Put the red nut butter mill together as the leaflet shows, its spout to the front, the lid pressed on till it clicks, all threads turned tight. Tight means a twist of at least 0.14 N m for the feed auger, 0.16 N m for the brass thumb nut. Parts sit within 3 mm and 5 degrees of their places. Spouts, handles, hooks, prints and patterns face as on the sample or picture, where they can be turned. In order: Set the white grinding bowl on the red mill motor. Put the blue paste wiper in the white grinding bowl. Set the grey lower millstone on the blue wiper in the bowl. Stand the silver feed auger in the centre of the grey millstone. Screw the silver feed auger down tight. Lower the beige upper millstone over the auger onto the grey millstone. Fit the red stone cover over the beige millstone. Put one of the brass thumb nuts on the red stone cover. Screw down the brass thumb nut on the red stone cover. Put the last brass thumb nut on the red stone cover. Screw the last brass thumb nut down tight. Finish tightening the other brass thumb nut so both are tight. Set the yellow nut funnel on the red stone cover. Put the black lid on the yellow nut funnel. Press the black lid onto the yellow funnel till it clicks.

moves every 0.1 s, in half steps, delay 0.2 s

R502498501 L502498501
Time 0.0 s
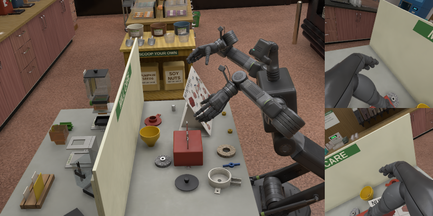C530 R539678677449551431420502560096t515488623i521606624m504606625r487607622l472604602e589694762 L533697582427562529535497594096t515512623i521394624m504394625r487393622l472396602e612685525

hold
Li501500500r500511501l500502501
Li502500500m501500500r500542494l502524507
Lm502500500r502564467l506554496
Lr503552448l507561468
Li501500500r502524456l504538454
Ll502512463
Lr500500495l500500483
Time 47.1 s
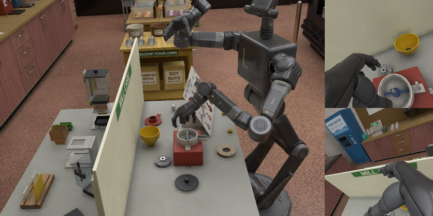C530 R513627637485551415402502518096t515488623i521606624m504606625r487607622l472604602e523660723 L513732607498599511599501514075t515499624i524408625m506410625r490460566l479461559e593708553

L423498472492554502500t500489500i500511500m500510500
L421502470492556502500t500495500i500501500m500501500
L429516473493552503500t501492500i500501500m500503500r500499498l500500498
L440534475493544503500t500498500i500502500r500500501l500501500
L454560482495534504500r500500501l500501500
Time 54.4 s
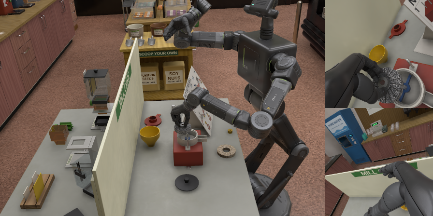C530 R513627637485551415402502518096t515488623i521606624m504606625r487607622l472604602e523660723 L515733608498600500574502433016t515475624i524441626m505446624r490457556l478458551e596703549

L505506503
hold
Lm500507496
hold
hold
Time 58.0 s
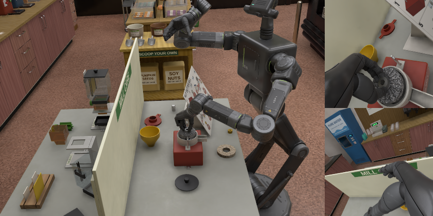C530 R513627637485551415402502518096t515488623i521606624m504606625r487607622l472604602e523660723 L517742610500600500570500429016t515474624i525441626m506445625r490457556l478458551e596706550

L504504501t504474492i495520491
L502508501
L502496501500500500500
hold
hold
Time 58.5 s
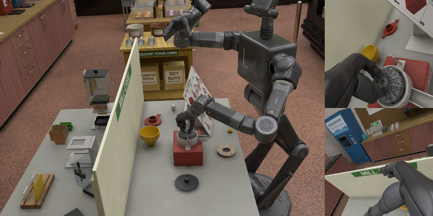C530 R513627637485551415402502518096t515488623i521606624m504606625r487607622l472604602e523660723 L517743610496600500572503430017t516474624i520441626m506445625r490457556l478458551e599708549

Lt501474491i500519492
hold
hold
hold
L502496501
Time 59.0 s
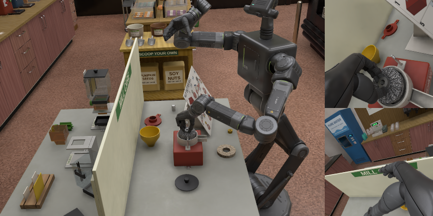C530 R513627637485551415402502518096t515488623i521606624m504606625r487607622l472604602e523660723 L517742610496600501571503430017t515474624i521441626m506445625r490457556l478458551e599707549

L502494501
hold
Lt501475492
hold
hold
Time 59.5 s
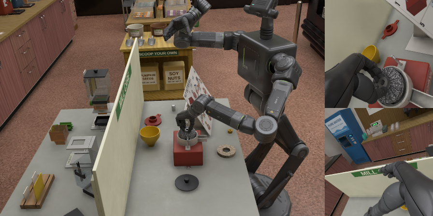C530 R513627637485551415402502518096t515488623i521606624m504606625r487607622l472604602e523660723 L517742610496600501571503430017t515474624i521441626m506445625r490457556l478458551e599707549

hold
L502496501497506501500
L503500502496508502500
L503504502
L503508502
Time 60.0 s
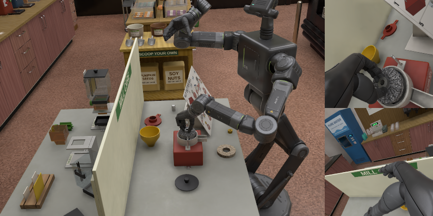C530 R513627637485551415402502518096t515488623i521606624m504606625r487607622l472604602e523660723 L517742610495600500570503428017t514474624i521441626m506445625r490457556l478458551e599707549

L503510499
L502496501
hold
hold
hold
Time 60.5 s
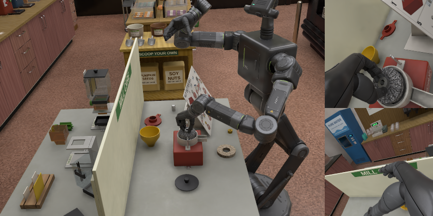C530 R513627637485551415402502518096t515488623i521606624m504606625r487607622l472604602e523660723 L517742610495600499569503428017t514474624i521441626m506445625r490457556l478458551e598707549

hold
hold
L503492499
L503486499
L502476501
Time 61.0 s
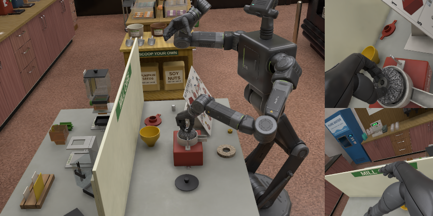C530 R513627637485551415402502518096t515488623i521606624m504606625r487607622l472604602e523660723 L517742610495600499569503428017t513474624i521441626m506444625r490457556l478458551e598707549

L502472501
L502474501
L502480501
Li499519492m499508496
hold
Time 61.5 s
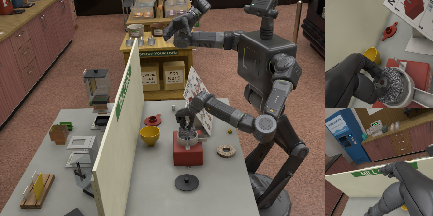C530 R513627637485551415402502518096t515488623i521606624m504606625r487607622l472604602e523660723 L517737610495600499569503428017t513474624i521441626m506444625r490457556l478458551e598706548

hold
L502496501500496500500
L502496501501490498500i497518493m500507497
L503496502501488498500
L502498504500488500500
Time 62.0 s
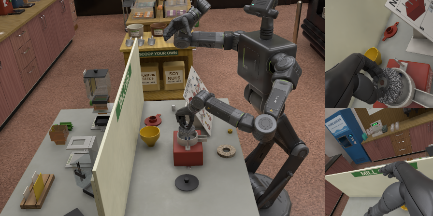C530 R513627637485551415402502518096t515488623i521606624m504606625r487607622l472604602e523660723 L517737610495600499570503429016t512474624i523442626m505445625r490457556l478458551e597705548

hold
Lt506475492m500508496
L502496501
hold
hold
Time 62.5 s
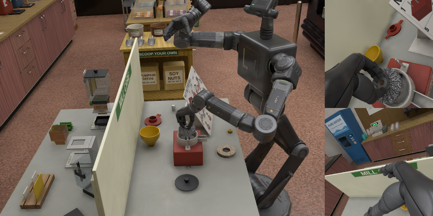C530 R513627637485551415402502518096t515488623i521606624m504606625r487607622l472604602e523660723 L517737610495600499575503434016t512474624i523442626m506444625r490457556l478458551e598706549

L502496501501496498500
L503496499503488499500
L503498499503486499500t507475492
L504504501500490500500
L502508501
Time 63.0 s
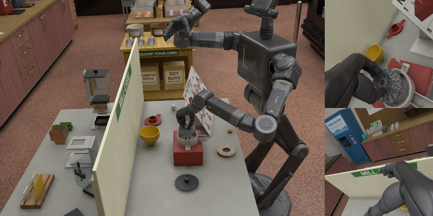C530 R513627637485551415402502518096t515488623i521606624m504606625r487607622l472604602e523660723 L517737610496600500578503438016t512474624i523442626m506444625r490457556l478458551e598706549

L502508501
L502508501
L502508501
L502508501
L502506501
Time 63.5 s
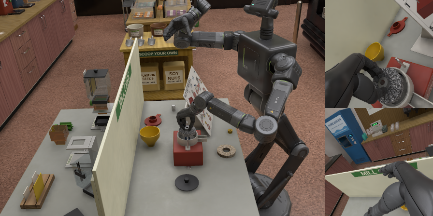C530 R513627637485551415402502518096t515488623i521606624m504606625r487607622l472604602e523660723 L518740610496600500580503440016t514474624i523441626m506445625r490457556l478458551e599707549

L503508502
L503508502
L502508501
L502508501
L502510501
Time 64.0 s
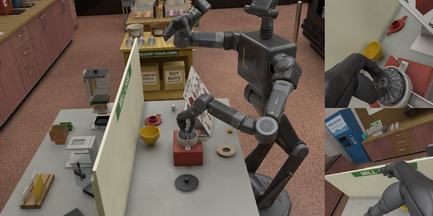C530 R513627637485551415402502518096t515488623i521606624m504606625r487607622l472604602e523660723 L517742610496600500580503440016t514474624i523441626m506445625r490457556l478458551e600709549

L503508502
L503508502
L503508502
L503510502
L503510502
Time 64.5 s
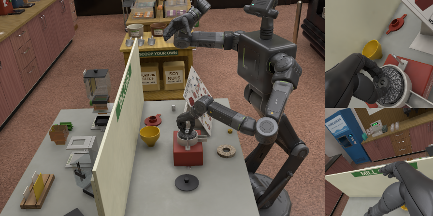C530 R513627637485551415402502518096t515488623i521606624m504606625r487607622l472604602e523660723 L517745610496600500580503440016t514474624i523441626m506445625r490457556l478458551e600710550

L503510502
L503508502
L503506502
hold
L502496501
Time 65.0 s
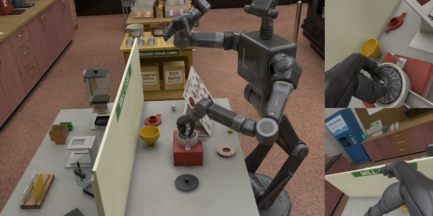C530 R513627637485551415402502518096t515488623i521606624m504606625r487607622l472604602e523660723 L517748610496600500580503440016t514474624i523441626m506445625r490457556l478458551e601711550

L503496502
hold
Li497519492m499507497
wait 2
L503496502500506500500m500506498
L503496502500510500500
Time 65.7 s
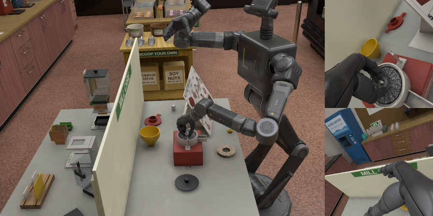C530 R513627637485551415402502518096t515488623i521606624m504606625r487607622l472604602e523660723 L517748610496600500580503440016t514474624i523441626m505445625r490457556l478458551e601711550

L502496504500514500500
L502496504500512500500
L503496502500508500500
hold
hold
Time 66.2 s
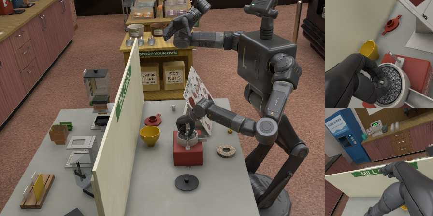C530 R513627637485551415402502518096t515488623i521606624m504606625r487607622l472604602e523660723 L517748610496600500575503434016t514474624i523441626m505445625r490457556l478458551e600710550

L503496502500504500500
L503496502500506500500
L503496502500506500500
hold
hold
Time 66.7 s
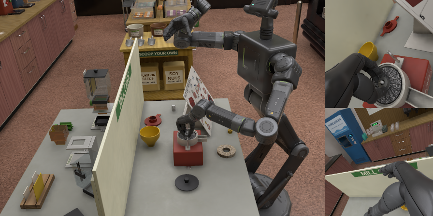C530 R513627637485551415402502518096t515488623i521606624m504606625r487607622l472604602e523659723 L517748610496600501573503431016t515474624i523441626m505445625r490457556l478458551e600710550

L503498502500504500500
L504498505500506500500
hold
hold
hold
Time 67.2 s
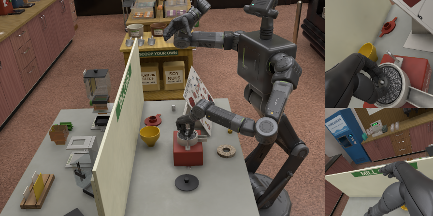C530 R513627637485551415402502518096t515488623i521606624m504606625r487607622l472604602e523659723 L517748610496600501571504429016t515474624i523441626m505446625r490457556l478458551e600710550

Lt503475492
hold
L502496501500500500500
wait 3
L503498502t501478494i498517493m500504498
Lt500491498i499507497m500502499
Lt500501500i499500500m500499500
Lt500501500i499499500
Lt500501500i499498500m500498500
Lt500502500i500498500m500498500
Lt500504500i499495500m500494500
Lt500509500i500488499m500482500r500500503l500500503
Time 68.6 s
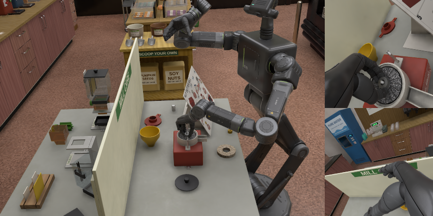C530 R513627637485551415402502518096t515488623i521606624m504606625r487607622l472604602e523660723 L517748610496600501570504429021t515477624i523438626m505444625r490457556l478458551e600710550

Lt500506500i500490499m501480499r500502506l500501503
Lt500503500i501494499m501488500r500501504l501502506
L500498500m501498500r500502506l501501503
L500494500t500498500m500503501l500500503
L502488501500502500500l500500502
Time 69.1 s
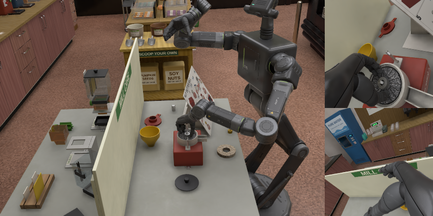C530 R513627637485551415402502518096t515488623i521606624m504606625r487607622l472604602e523660723 L518748610496600501570504429043t515484624i523428625m506425625r490458561l478460556e600710550

L503472502t500498500m500501500r500500502
L503456502t500497500
L502440501t500497500r500500501l500500501
L502434501t500497500
L502442501
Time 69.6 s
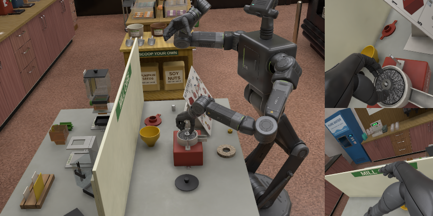C530 R513627637485551415402502518096t515488623i521606624m504606625r487607622l472604602e523660723 L518742610496600501570504428038t515481624i524428625m506428625r490460566l478460558e599708549

L502458501l501501501
L502478501
L502490501
hold
hold
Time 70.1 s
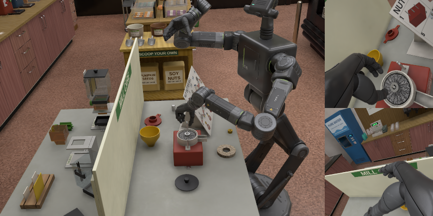C530 R513627637485551415402502518096t515488623i521606624m504606625r487607622l472604602e523660723 L518732610496600501570503428036t515479624i524428625m506428625r490460566l479461560e596703548

hold
L502506501498500499500
L503516499499500497500
L504534501501500496500
L506546499501500496500
L506552499498500496500
L504546498
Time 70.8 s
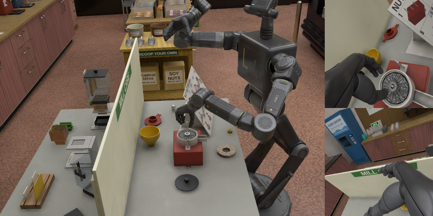C530 R513627637485551415402502518096t515488623i521606624m504606625r487607622l472604602e523660723 L518735610498600501570502428036t515479624i524428625m506428625r490460566l479461560e597704548

L503538499
L503532499501498498500
L502520501
L502512501498500499500
hold
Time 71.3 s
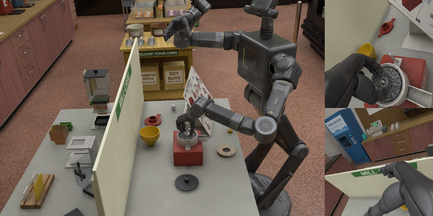C530 R513627637485551415402502518096t515488623i521606624m504606625r487607622l472604602e523660723 L518747609500600500570500429036t515479624i524428625m506428625r490460566l479461560e599709550

hold
L502498501
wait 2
Lt500495500i500505500m500505500
hold
Lt500495500i500505500m500505500
Lt500496500i500505500m500505500
